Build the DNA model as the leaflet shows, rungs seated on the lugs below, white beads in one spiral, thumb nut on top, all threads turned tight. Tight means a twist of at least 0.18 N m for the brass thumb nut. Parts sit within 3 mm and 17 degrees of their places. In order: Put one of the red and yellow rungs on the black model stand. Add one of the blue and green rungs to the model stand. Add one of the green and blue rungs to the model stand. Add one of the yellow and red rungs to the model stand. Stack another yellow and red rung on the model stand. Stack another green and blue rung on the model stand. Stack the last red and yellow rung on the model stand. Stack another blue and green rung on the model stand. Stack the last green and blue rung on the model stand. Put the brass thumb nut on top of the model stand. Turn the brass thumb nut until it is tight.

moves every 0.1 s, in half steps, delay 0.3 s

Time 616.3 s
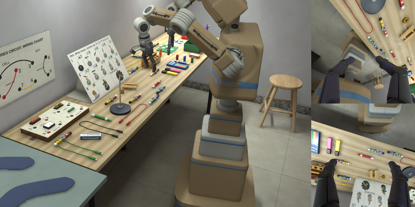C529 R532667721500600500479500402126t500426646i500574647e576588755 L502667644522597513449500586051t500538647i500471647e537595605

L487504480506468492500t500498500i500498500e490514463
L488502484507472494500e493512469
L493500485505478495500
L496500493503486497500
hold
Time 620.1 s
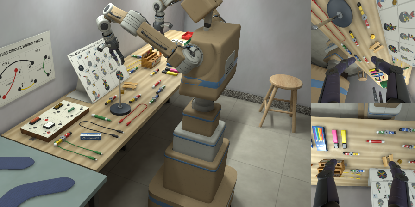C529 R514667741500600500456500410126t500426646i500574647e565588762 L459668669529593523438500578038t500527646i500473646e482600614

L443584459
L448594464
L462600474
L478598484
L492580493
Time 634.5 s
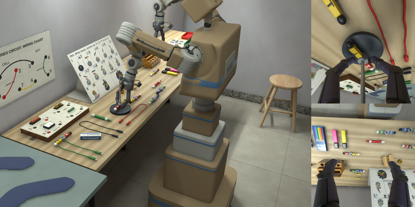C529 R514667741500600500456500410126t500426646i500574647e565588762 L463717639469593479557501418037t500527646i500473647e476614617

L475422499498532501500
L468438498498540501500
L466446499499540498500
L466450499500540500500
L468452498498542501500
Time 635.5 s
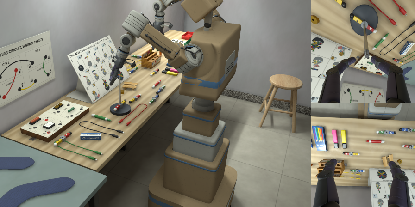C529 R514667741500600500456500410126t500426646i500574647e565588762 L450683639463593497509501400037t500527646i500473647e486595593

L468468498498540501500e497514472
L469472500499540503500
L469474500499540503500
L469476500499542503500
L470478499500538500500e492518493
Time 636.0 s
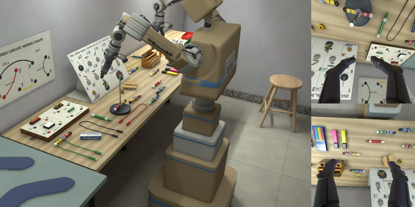C529 R514667741500600500456500410126t500426646i500574647e565588762 L441673639464593510474501404037t500527646i500473647e487597583

L478484500500530500500e488518499
L485488501500522500500
L492490502499512503500
hold
hold
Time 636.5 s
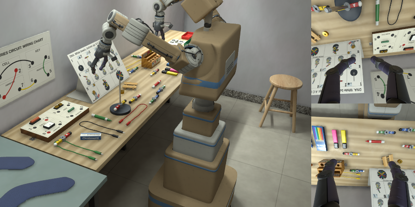C529 R514667741500600500456500410126t500426646i500574647e565588762 L433669639470593521444501417037t500527646i500473647e486600580

L504498500
B500499499
B502494492
B505483480
B507470465
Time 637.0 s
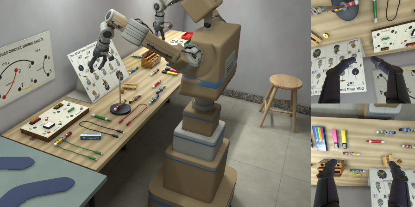C529 R514667741500600500456500410126t500426646i500574647e565588762 L432668639470593523439500421037t500527646i500473647e486600580

B509458450
B511449439
B513441430
B513437425
B513435422
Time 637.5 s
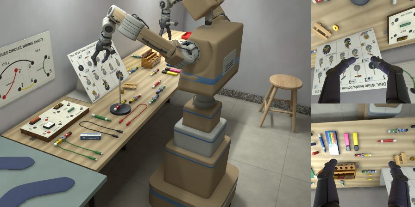C529 R529667766500600500444500417126t500426646i500574647e584588780 L435668676473593527429500430037t500527646i500473647e480600610

B513437425
B513440428
B512447436
B509457449
B507468462
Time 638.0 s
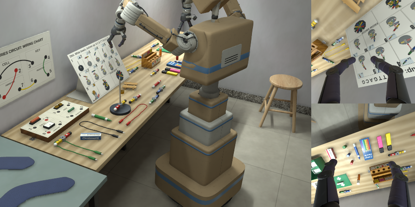C529 R564667803500600500426500433126t500426646i500574647e616588802 L451668738480593532414500448037t500527646i500473647e478600657

B504481477
B503491489
B506493489
B514487478
B522477463
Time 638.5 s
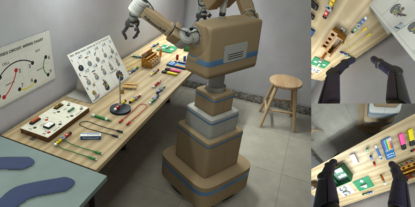C529 R590667821500600500417500445126t500426646i500574647e644588814 L468668774485593534408499461037t500527646i500473647e484601695

B529468451
B535461440
B539457433
B541454428
B541453427
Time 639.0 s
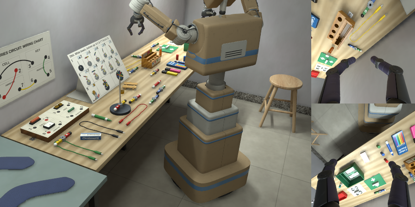C529 R604667837500600500411500454126t500426646i500574647e656588822 L478668804489593536404500472037t500527646i500473647e486600719

B541453427
B538457432
L503496497 B534462440
B530467449
B523475461
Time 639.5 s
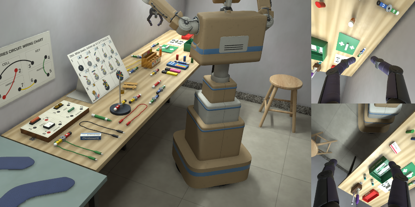C529 R648667866500600499402500481126t500426646i500574647e696588837 L517668869499593537400499500037t500527646i500473647e503600789

B515484474
B506494489
hold
hold
hold
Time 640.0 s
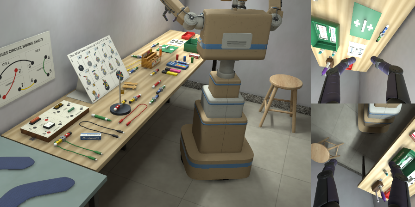C529 R669667874500600499400500493126t500426646i500574647e713588840 L541668893504593537401499512037t500527646i500473647e515600815

hold
hold
hold
hold
hold
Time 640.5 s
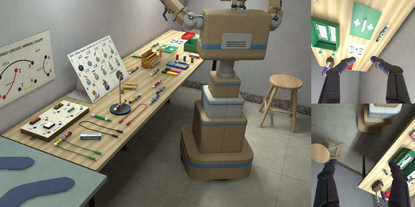C529 R669667874500600500400500493126t500426646i500574647e713588840 L540668893504593537401500512037t500527646i500473647e516600816

hold
hold
L488512497
L472532498
L450552499e470548504
L438562500
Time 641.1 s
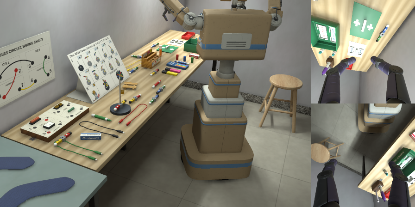C529 R668667874500600500400500493126t500426646i500574647e713588840 L539668893504593538401500512037t500527646i500473647e515600816

L428570500e464562498
L426572502e470558498
L428576504e474560500
L435578508e484556507
L453582513
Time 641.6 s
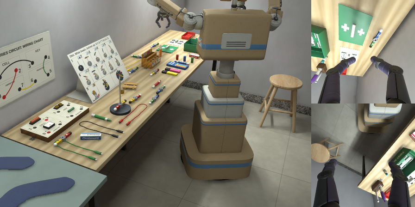C529 R668667874500600500400500493126t500426646i500574647e713588840 L524684893504593537401500512037t500527646i500473647e508611815

L471580518
L487564519
L497540514
L504522508502502500500
L504508502
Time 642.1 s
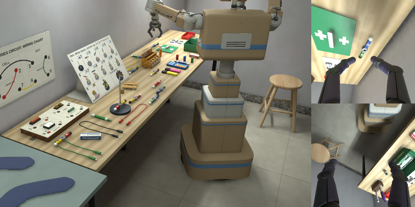C529 R668667874500600500400500493126t500426646i500574647e713588840 L511705897505593537401500512037t500527646i500473647e504625817

L504500500
hold
L502496498
hold
hold
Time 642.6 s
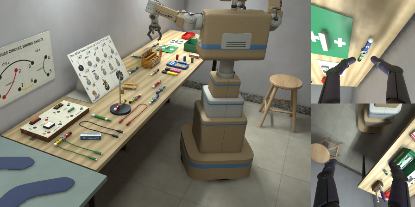C529 R668667874500600500400500493126t500426646i500574647e713588840 L511710899505593538401500513037t500527646i500473647e505628820

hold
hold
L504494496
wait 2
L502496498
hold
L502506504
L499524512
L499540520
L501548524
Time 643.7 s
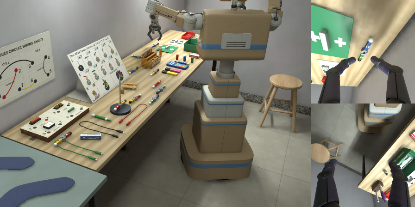C529 R668667874500600500400500493126t500426646i500574647e713588840 L511709899505593538401500513037t500527646i500473647e505628819

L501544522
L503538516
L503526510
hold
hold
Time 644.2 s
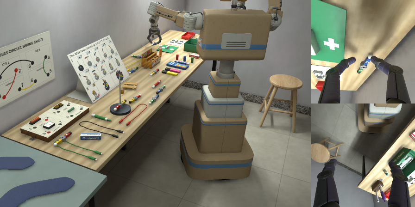C529 R668667874500600500400500493126t500426646i500574647e713588840 L511720904505593537401500513037t500527646i500473647e509634826

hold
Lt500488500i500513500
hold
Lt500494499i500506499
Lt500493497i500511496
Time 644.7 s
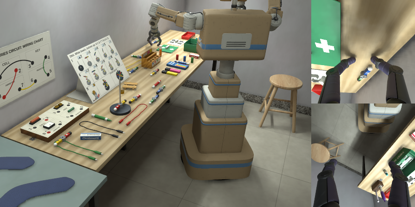C529 R668667874500600500400500493126t500426646i500574647e713588840 L511723906505593538401500513037t500527646i500473647e510636828

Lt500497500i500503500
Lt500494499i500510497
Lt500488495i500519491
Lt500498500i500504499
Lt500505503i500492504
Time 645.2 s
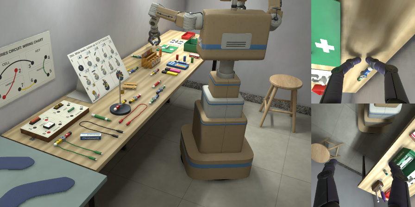C529 R668667874500600500400500493126t500426646i500574647e713588840 L511723906505593538401500513008t500513645i500488645e510636828

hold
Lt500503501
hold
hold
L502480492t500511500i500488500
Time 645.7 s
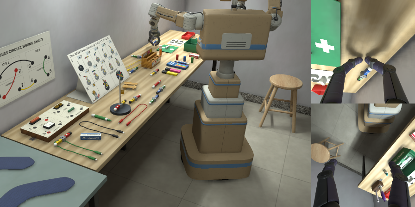C529 R668667874500600500400500493126t500426646i500574647e713588840 L511723906505593538401500513006t500513646i500490646e510636828

L501464484t500514500i500485500
L499448478
L500442474
L499448478
L501462484e497476490
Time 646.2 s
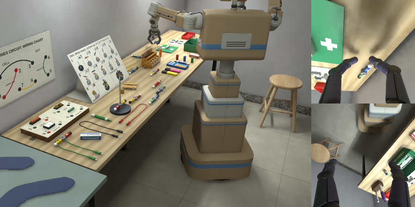C529 R668667874500600500400500493126t500426646i500574647e713588840 L511718903505592538401500513034t500526646i500475647e508633824

L501478490
L502486494
hold
hold
hold
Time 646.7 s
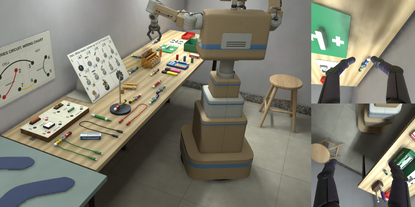C529 R668667874500600500400500493126t500426646i500574647e713588840 L510710900505593538401500513038t500528646i500473647e506628821

L507486512504494500500
L514474527508488500500
L523466545514480499500
L527468558518476499500
L524490570518474501500
L516518569514476501500
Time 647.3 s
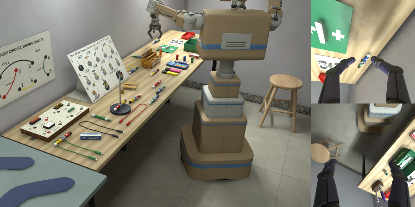C529 R668667874500600500400500493126t500426646i500574647e713588840 L512707904503591541400500507038t500528646i500473647e507627822

L509530553508484500500
L502528530504492500500
L501518512
L502508502502498500500
L502500500
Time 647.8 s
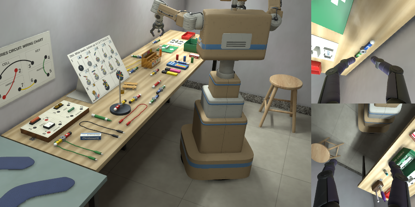C529 R668667874500600500400500493126t500426646i500574647e713588840 L515709920494586550401500489038t500528646i500473647e514631831

hold
hold
hold
L500514506
L499530518
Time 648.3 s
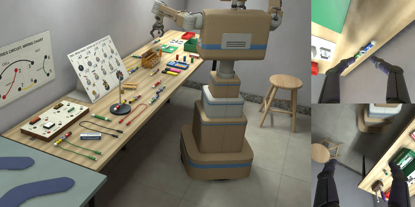C529 R668667874500600500400500493126t500426646i500574647e713588840 L515711922494586551401500488038t500528646i500473647e516633833

L498542526
L498544526
L499538522502500502500
L501528518
L501514510
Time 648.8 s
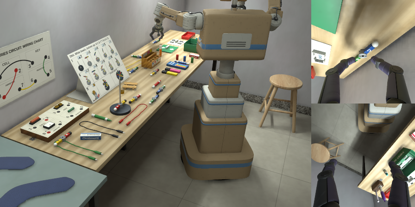C529 R668667874500600500400500493126t500426646i500574647e713588840 L514719927494586551401500488038t500528646i500473647e522639838

hold
L502496496
Lt500494500i500506500
Lt500488500i500512500
Lt500488500i500512500
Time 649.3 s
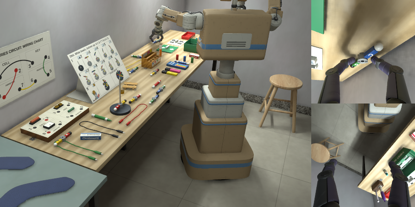C529 R668667874500600500400500493126t500426646i500574647e713588840 L514724930493586551401500488038t500528646i500473647e526644841

Lt500497499i500505499
Lt500491496i500515494
Lt500483492i500527487
Lt500477489i500532483
hold
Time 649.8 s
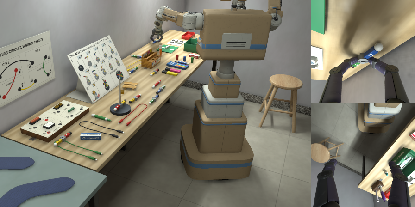C529 R668667874500600500400500493126t500426646i500574647e713588840 L514724929493586551401500488022t500519646i500481647e526643841

Lt500477489i500532483
Lt500478490i500533483
hold
L502492496
L502472496500504500500
L502446494500510500500
L503418486500516500500
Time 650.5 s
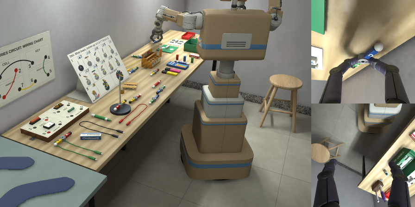C529 R668667874500600500400500493126t500426646i500574647e713588840 L514724929493586551401500488018t500517645i500482646e526643841

L505400476500520500500
L511394459500526500500e460426460
L514400441498528500500
L517408425498530498500
L519414417498530498500
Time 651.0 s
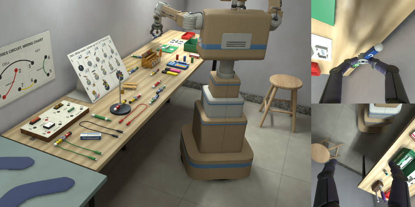C529 R668667874500600500400500493126t500426646i500574647e713588840 L515707927499585552400500500018t500517645i500482646e518630834

L521420415498532498500
L521420415498532500500
L521422417498530500500
L521426421498528500500
L516440435498524498500
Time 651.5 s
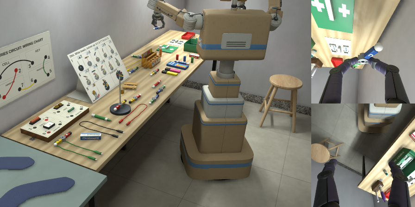C529 R668667874500600500400500493126t500426646i500574647e713588840 L519686910512585551403500523018t500517645i500482646e507620819

L513456455498518498500
L508474474
hold
hold
hold
